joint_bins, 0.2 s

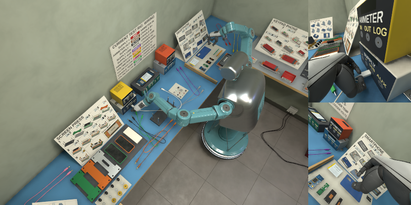R joints 150 72 -81 123 -83 100 -125, 468 -309 221, 0 4 -100, 100 -7 0, 11, tips 15 28 124, 15 65 125, 6 44 75. L joints 123 50 -109 72 -127 67 -54, 764 465 28, 54 -9 -84, -16 -99 0, 3, tips 16 -34 106, 18 -58 109, 6 -45 63. Torso joints 88. Base. Camera 187 1121 1474, 27 -46 -85, -86 -50 -1

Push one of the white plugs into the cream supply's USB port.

128 128 128 128 128 128 128 30 128 128 128 128 128 128 128 128 128 127 124 129 122 129 127 126 0 128 128 128 128 128 128 128 128 128 128 128 128 128
